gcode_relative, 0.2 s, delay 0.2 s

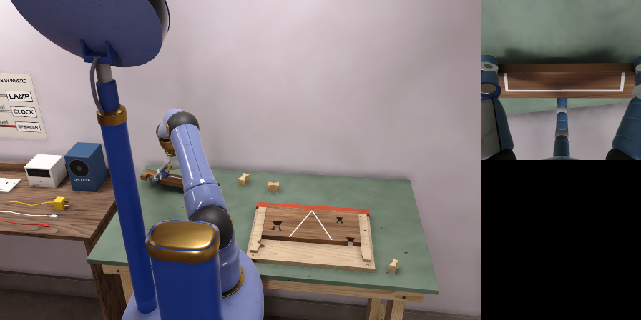R 664 261 47, 29 -6 -96, 65 74 15, 133, tips 0 -102 136, 93 56 130, -10 9 148. Base. Camera -867 -246 1051, 85 15 -50, 16 -99 -3

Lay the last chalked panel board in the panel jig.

G91 G1 X-7.3 Y-9.5 Z15.2 A0.0 B0.0 C-3.5 S118.8
